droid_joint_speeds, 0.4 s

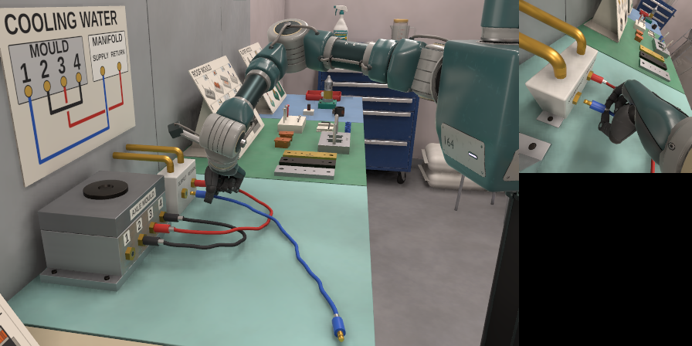R joints 100 42 -123 102 -107 98 -3, 519 -269 31, 24 -8 -97, -35 -94 -1, 0, tips 17 36 105, 19 55 107, 6 45 63, -10 43 56, -22 42 51. Torso joints 626. Base. Camera 532 715 456, -12 -93 -34, -99 12 0

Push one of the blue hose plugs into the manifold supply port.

[-0.02, -0.06, 0.03, -0.21, 0.09, 0.01, -0.14, 1.00, 0.000, 0.000, 0.000, 0.000, 0.000, 0.000, 0.000, 0.000, 0.000, 0.000, 0.000, 0.000, 0.000, 0.000, 0.000, 0.000, 0.000, 0.000, 0.000]
